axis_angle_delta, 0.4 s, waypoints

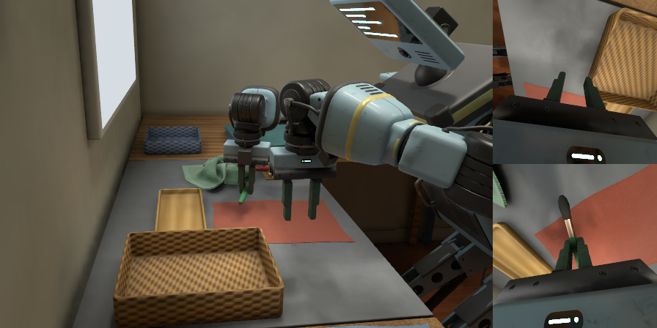R 563 -74 57, 0 0 -100, -95 30 0, 11. L 510 245 131, -1 1 -100, 100 0 -1, 36. Base. Camera 720 987 472, -14 -94 -31, -99 14 2

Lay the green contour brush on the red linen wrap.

right position: 3.1 7.1 -1.9; rotation: 0.01 -0.02 1.00 14.4; gripper: 0.8
left position: 0.0 0.0 0.0; rotation: -0.95 -0.29 0.11 0.1
